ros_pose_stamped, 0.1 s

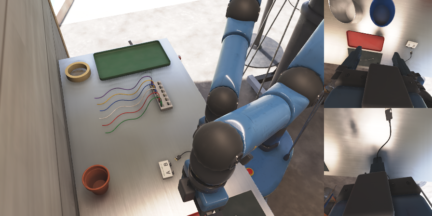R 462 217 12, 0 0 -100, 20 -98 0, 1. L 627 398 161, 7 2 -100, -11 -99 -3, 92. Camera 778 559 729, -26 -59 -76, -91 41 0
right_pose: {position: {x: 0.4622, y: 0.2167, z: 0.0122}, orientation: {x: -0.995, y: -0.100, z: -0.002, w: 0.001}}
right_gripper: {position: 0.0007}
left_pose: {position: {x: 0.6273, y: 0.3982, z: 0.1610}, orientation: {x: -0.998, y: 0.054, z: -0.032, w: 0.013}}
left_gripper: {position: 0.0920}

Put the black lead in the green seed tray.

right_pose: {position: {x: 0.4624, y: 0.2169, z: 0.0138}, orientation: {x: -0.995, y: -0.100, z: -0.002, w: 0.001}}
right_gripper: {position: 0.0000}
left_pose: {position: {x: 0.6272, y: 0.3984, z: 0.1612}, orientation: {x: -0.998, y: 0.054, z: -0.032, w: 0.013}}
